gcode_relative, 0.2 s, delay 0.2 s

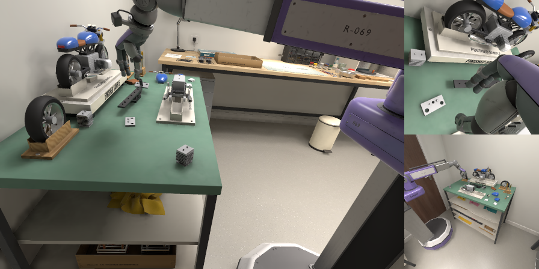R 720 -287 1034, -11 -1 -99, 71 -71 -6, 44, tips 15 18 122, 23 77 123, 6 77 123, -9 32 78, -18 32 70. Base. Camera 566 376 1201, -11 -87 -48, -99 7 11

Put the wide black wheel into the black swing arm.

G91 G1 X41.9 Y31.9 Z4.3 A1.2 B-1.0 C10.6 S44.6
